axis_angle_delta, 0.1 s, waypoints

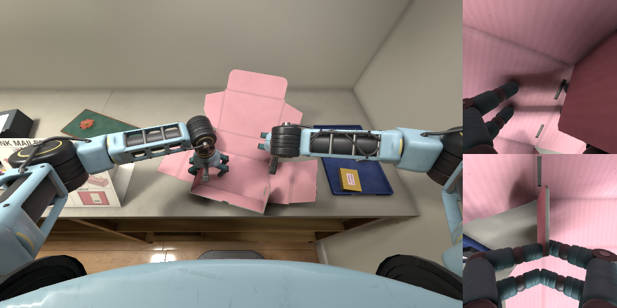R 488 -156 77, 54 -14 -83, 27 96 1, 0, tips 19 -3 104, 19 9 113, -19 5 107, -19 -5 107. L 421 74 9, 1 -1 -100, -5 100 -1, 55, tips 18 37 123, 19 -34 123, -19 -43 124, -19 35 123. Base. Head 0 58. Camera 118 -2 606, 53 0 -85, 0 -100 0

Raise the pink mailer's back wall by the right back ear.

right position: -0.8 0.3 -0.4; rotation: -0.88 -0.28 0.38 0.5; thumb: 0.0 0.8 -0.6; index: 0.0 -2.0 -2.1; middle: 0.0 -1.3 -1.2; ring: 0.0 1.4 -1.3
left position: -0.1 0.3 -1.5; rotation: 0.53 0.40 0.75 0.9; gripper: 6.0; thumb: 0.0 0.1 0.1; index: 0.0 -0.3 0.1; middle: 0.0 0.3 0.1; ring: 0.0 0.3 0.2
base: 0.0 0.0 0.0
head: 0.4 -0.3
